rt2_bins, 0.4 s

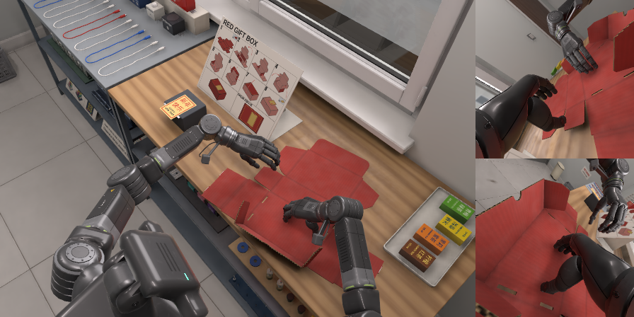R 567 -38 16, 6 1 -100, 0 100 1, 84, tips 15 -3 124, 21 96 125, 4 95 125, -13 96 122, -28 96 107. L 656 159 76, 31 -43 -85, -12 87 -48, 55, tips 16 -13 124, 21 -82 125, 4 -83 125, -12 -83 121, -28 -85 109. Base. Camera -34 -258 1115, 50 38 -78, 60 -80 -1

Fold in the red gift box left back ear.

0 128 128 128 128 128 128 39 128 128 128 128 128 128 128 128 128 128 128 128 128 128 128 128 135 106 128 128 128 105 128 128 128 128 128 128 128 128 128 128 128 128 128 128 128 128 128 128
